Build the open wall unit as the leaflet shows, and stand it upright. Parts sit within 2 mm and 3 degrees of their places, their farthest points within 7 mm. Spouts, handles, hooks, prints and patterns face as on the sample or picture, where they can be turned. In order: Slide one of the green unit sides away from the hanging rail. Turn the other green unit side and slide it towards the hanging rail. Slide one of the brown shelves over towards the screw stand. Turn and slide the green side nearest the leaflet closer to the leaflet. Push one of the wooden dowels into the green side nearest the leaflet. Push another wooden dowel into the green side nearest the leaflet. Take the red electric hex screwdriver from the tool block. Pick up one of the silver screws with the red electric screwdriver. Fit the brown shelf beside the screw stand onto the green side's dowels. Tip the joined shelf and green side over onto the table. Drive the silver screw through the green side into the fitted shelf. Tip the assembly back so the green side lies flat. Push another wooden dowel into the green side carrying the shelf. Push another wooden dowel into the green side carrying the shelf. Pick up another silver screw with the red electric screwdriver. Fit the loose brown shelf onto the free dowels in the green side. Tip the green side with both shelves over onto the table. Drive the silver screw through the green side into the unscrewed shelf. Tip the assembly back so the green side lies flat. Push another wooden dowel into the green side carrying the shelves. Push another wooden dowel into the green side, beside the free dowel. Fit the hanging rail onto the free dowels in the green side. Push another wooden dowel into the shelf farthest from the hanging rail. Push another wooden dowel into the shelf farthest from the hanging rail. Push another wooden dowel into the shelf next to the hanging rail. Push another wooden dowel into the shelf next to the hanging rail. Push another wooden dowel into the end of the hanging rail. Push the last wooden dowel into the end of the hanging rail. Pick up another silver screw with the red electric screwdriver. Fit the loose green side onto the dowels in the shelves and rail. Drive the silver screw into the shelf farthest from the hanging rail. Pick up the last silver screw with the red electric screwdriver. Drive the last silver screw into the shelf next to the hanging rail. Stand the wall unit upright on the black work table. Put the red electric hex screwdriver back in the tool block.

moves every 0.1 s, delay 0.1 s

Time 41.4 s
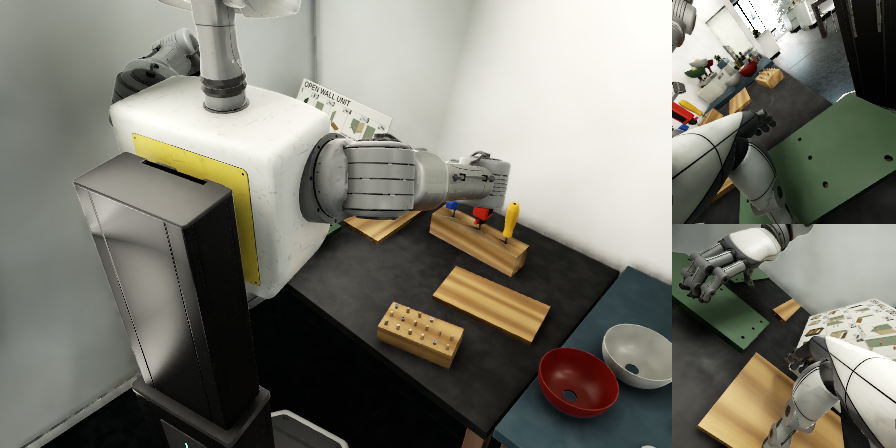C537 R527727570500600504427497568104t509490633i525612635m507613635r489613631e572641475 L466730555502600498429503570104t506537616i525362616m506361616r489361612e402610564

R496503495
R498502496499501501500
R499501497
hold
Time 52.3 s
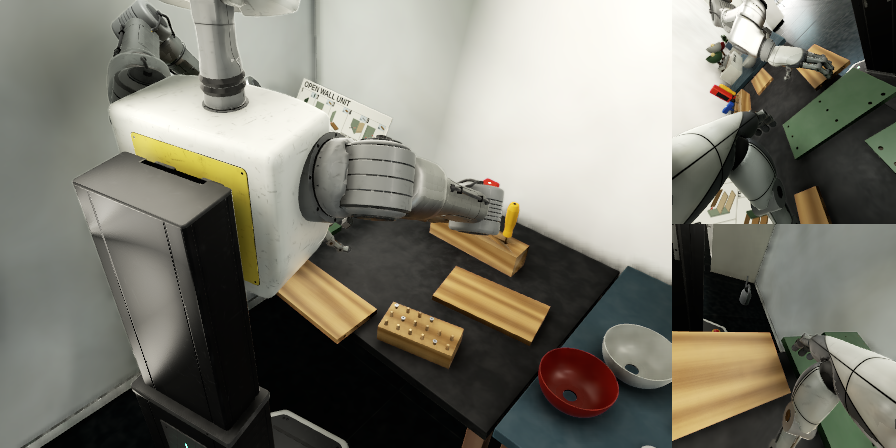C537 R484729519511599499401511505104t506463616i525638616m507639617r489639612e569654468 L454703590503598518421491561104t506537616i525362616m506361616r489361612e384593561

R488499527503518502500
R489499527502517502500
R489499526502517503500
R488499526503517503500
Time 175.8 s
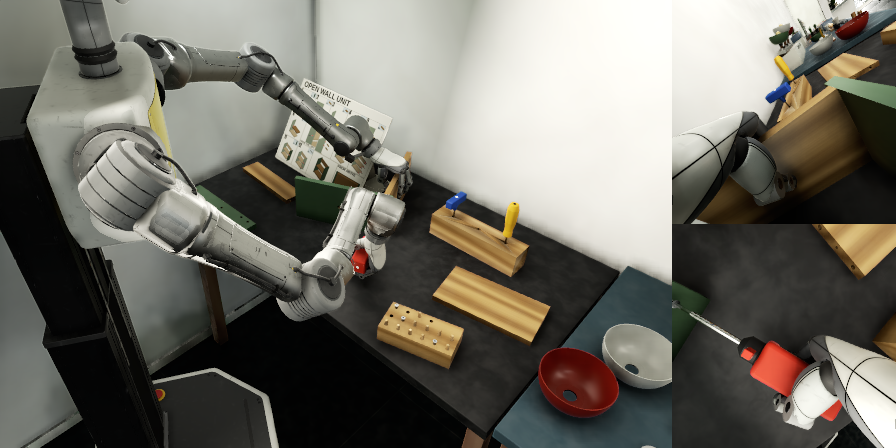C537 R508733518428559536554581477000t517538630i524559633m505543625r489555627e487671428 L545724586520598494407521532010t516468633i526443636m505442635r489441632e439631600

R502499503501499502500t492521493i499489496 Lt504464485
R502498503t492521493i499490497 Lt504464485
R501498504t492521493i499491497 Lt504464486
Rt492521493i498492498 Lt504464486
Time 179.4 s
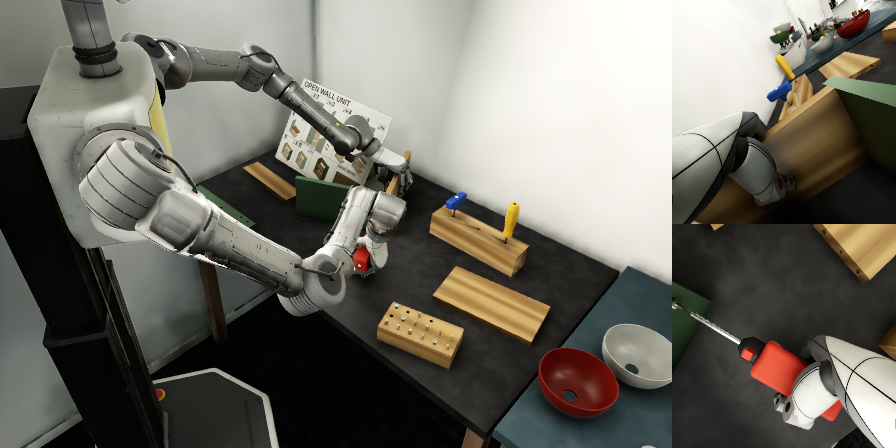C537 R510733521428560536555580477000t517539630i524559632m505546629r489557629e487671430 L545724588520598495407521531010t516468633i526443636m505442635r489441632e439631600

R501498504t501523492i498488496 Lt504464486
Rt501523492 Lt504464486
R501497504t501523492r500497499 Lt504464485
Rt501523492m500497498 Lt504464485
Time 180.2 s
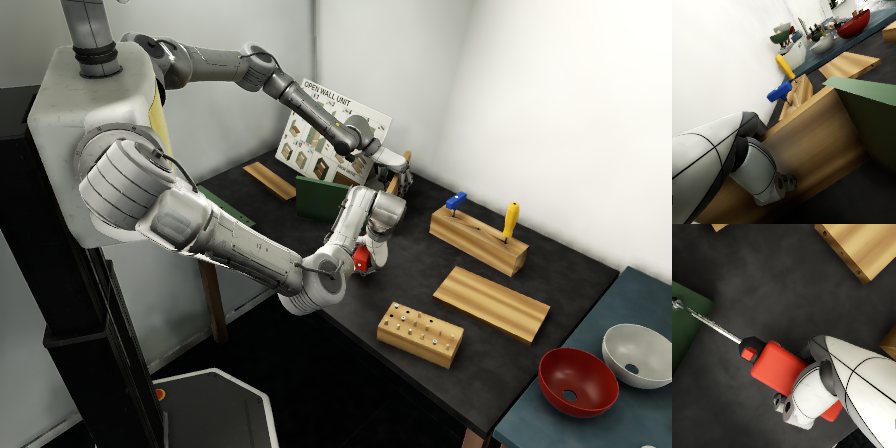C537 R510733521429560536555580477000t517538630i524559633m505546628r488556629e487670431 L545724587520598495407521531010t516468633i526443636m505442635r489441632e439631600

Rt500523492 Lt504464485
Rt500524491m501504503r501500500 Lt504464486
Rt500524491m501503502 Lt504464486
Rt500523492 Lt504464486
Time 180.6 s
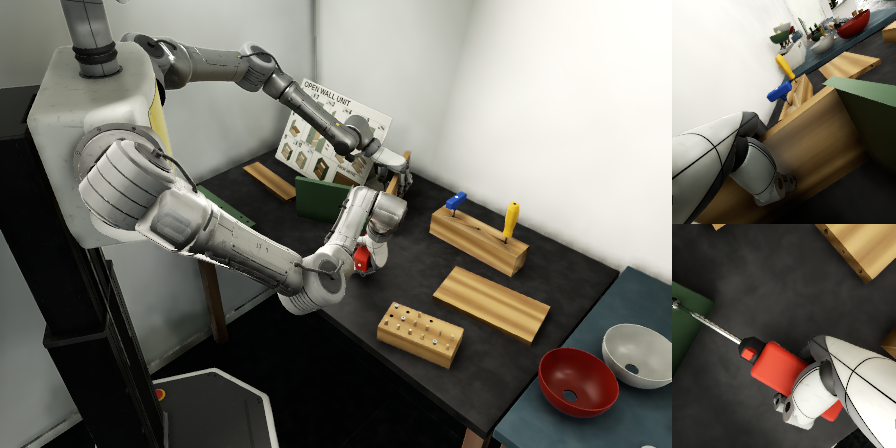C537 R510733521428559537554581478000t517538630i524559633m505546628r488556629e487670431 L545724588520598495407521531010t516468633i526443636m505442635r489441632e439631600

Rt500522492m500498499 Lt504464486
Rt500523492i498489496 Lt504464485
R501497504499497502500t500523492 Lt504464485
R502497504t500523492 Lt504464486
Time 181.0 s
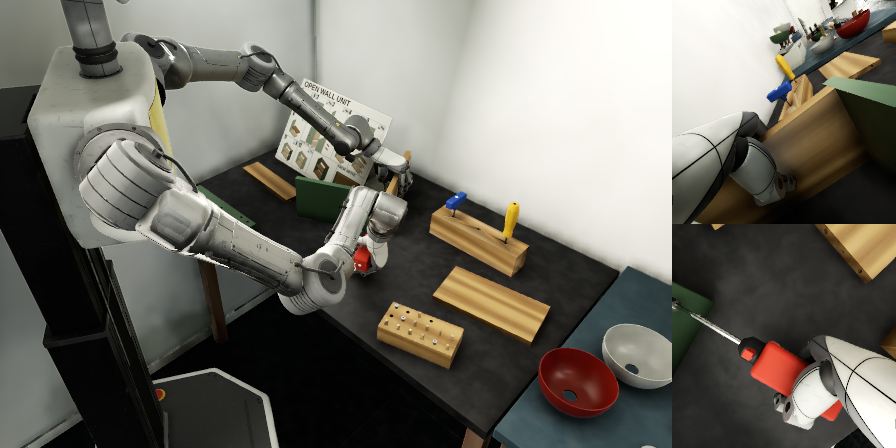C537 R510733521428559537554581478000t517538630i524559633m505547629r489557629e487670431 L545724587520598495407521531010t516468633i526443636m505442635r489441632e439631600

R502497504499497502500t502525490i498486494m501501501 Lt504464486
R502497503499496502500t502525490 Lt504464486
R502497503t502525490i498487495 Lt504464485
R502497504t502524491 Lt504464485
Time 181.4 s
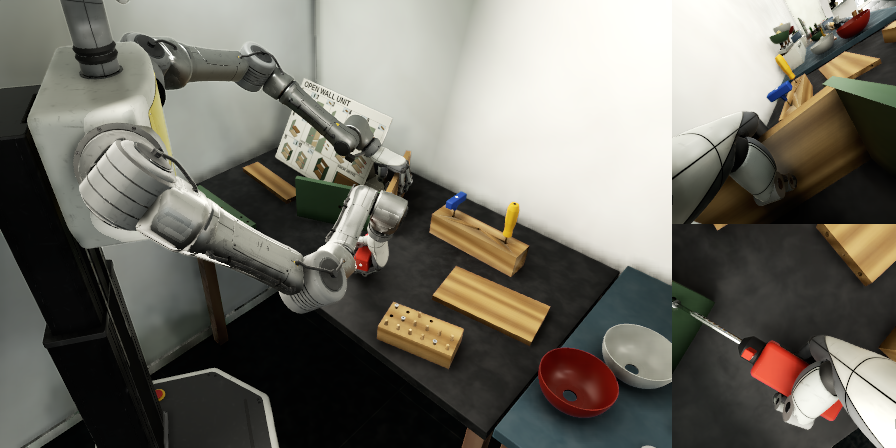C537 R510733521428559535555580478000t517539630i524557631m506548630r489557629e488670431 L545724588520598495407521531010t516469633i526443636m505442635r489441632e439631600

R501497504500497503500t502524491 Lt504464486
Rt502524491 Lt504464486
Rt502524491 Lt504464486
Rt502524491 Lt504464485
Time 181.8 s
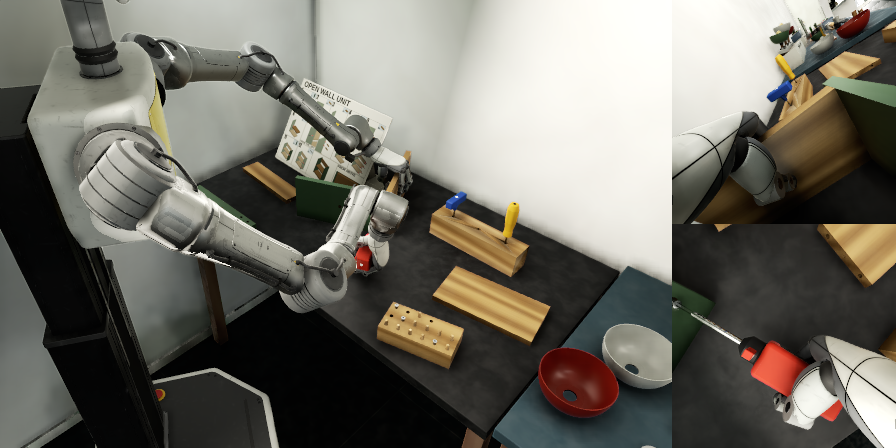C537 R511733521427560535556580479000t517539630i523558632m506549630r489557629e488670431 L545724588520598495407521531010t516468633i526443636m505442635r489441632e439631600

Rt502524491 Lt504464485
Rt502524491 Lt504464486
R501498504t502524491 Lt504464486
Rt502524491 Lt504464486
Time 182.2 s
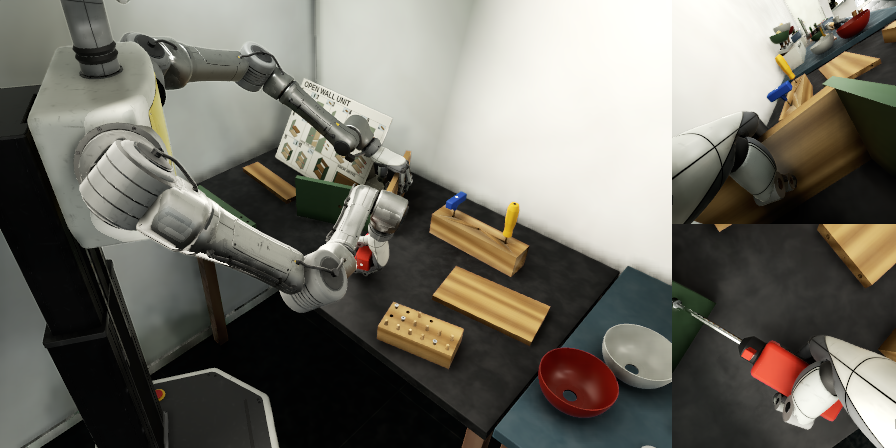C537 R511733521428560534556580478000t517539630i523558632m506549630r489557629e488669432 L545724588520598495407521531010t516468633i526443636m505442635r489441632e439631600

R500497504t502524491 Lt504464485
Rt502524491 Lt504464485
Rt502524491 Lt504464486
Rt502524491 Lt504464486
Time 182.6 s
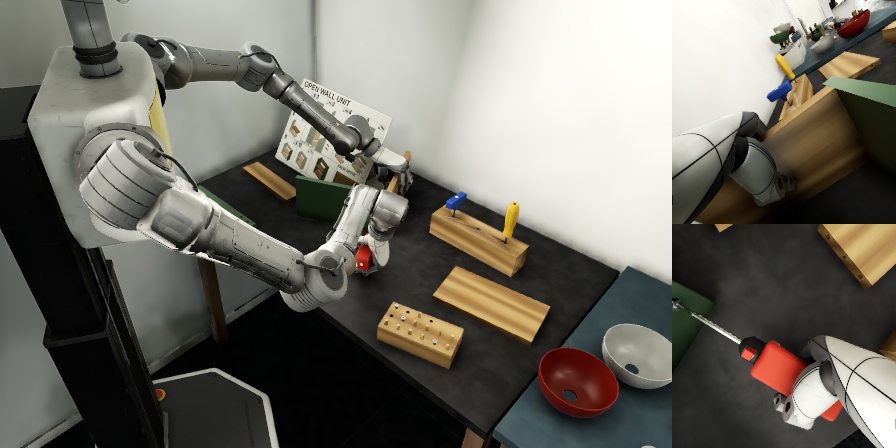C537 R511733521428560534556580478000t517539630i523558632m506549630r489557629e488669432 L545724588520598495407521531010t516468633i526443636m505442635r489441632e439631600

Rt502524491 Lt504464486
R500498504t502524491 Lt504464485
Rt502524491 Lt504464485
Rt502524491 Lt504464486
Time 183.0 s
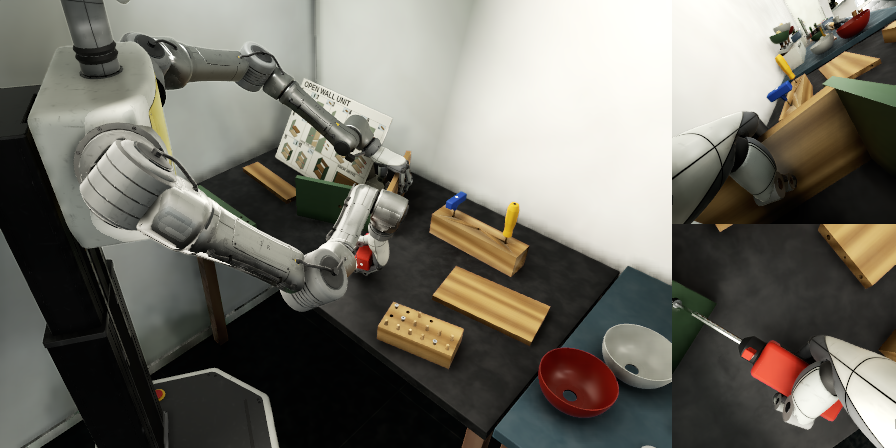C537 R511733522428560534556580478000t517539630i523558632m506549630r489557629e488669432 L545724588520598495407521531010t516468633i526443636m505442635r489441632e439631600

Rt502524491 Lt504464486
Rt502524491 Lt504464486
Rt502524491 Lt504464485
Rt502524491 Lt504464485
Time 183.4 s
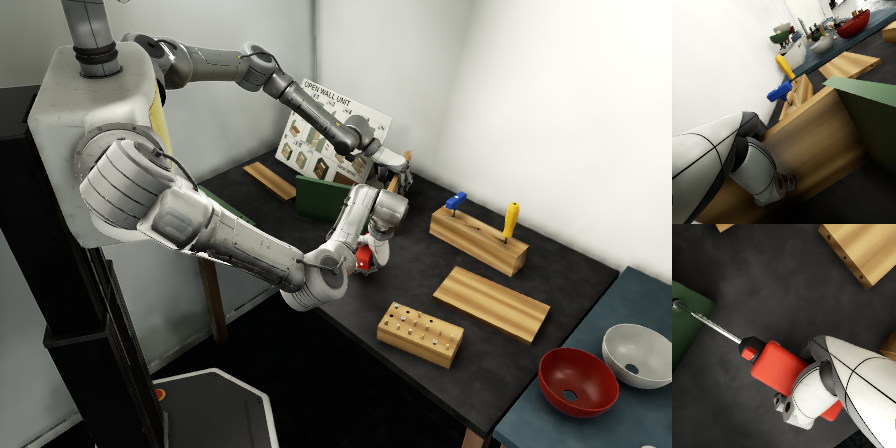C537 R511733522428560534556580478000t517539630i523558632m506549630r489557629e488669432 L545724588520598495407521531010t516468633i526443636m505442635r489441632e439631600

Rt502524491 Lt504464486
R500498503t502524491 Lt504464486
Rt502524491 Lt504464486
R500497503t502524491 Lt504464485
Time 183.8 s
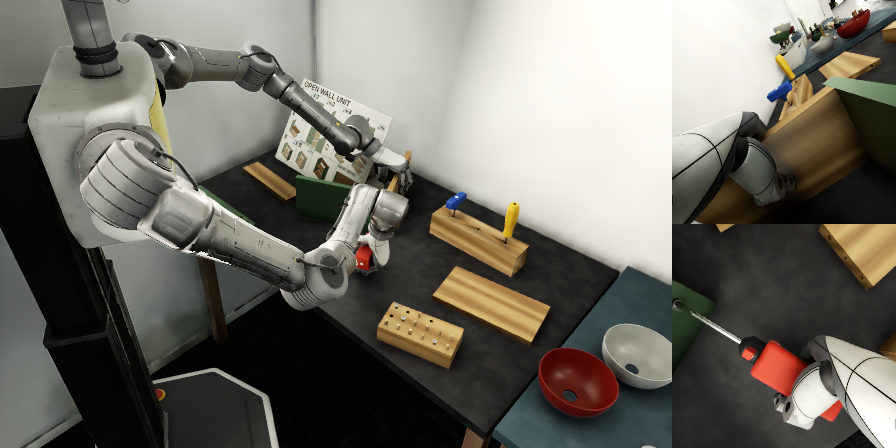C537 R511733522428560534556580478000t517539630i523558632m506549630r489557629e488669432 L545724588520598495407521531010t516468633i526443636m505442635r489441632e439631601

Rt502524491 Lt504464485
R500498503t502524491 Lt504464486
Rt502524491 Lt504464486
Rt502524491 Lt504464485
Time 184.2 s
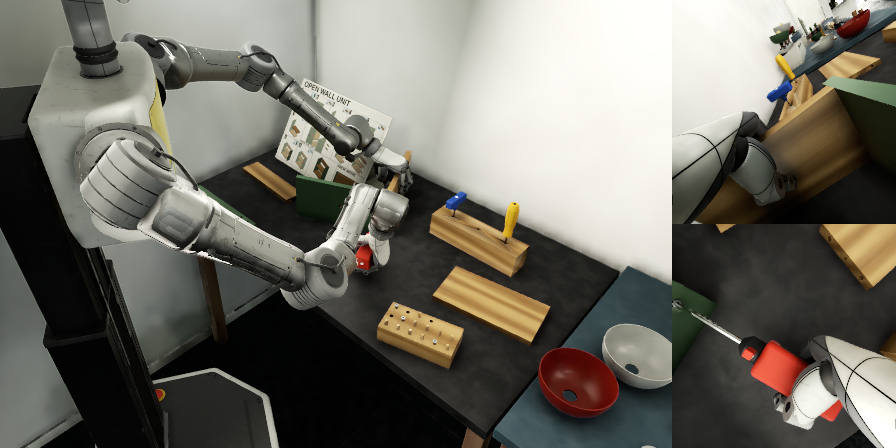C537 R511733522428560534556580478000t517539630i523558632m506549630r489557629e488669433 L545724588520598495407521531010t516468633i526443636m505442635r489441632e439631600

Rt502524491 Lt504464485
Rt502524491 Lt504464486
Rt502524491 Lt504464486
Rt502524491 Lt504464486
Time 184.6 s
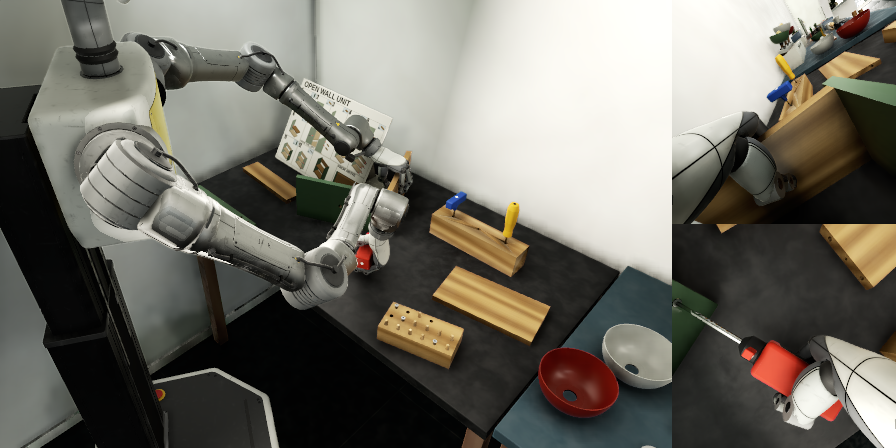C537 R511733522428560534556580478000t517539630i523558632m506549630r489557629e488669433 L545724588520598495407521531010t516468633i526443636m505442635r489441632e439631600

Rt502524491 Lt504464485
Rt502524491 Lt504464485
Rt502524491 Lt504464485
Rt502525490 Lt504464486
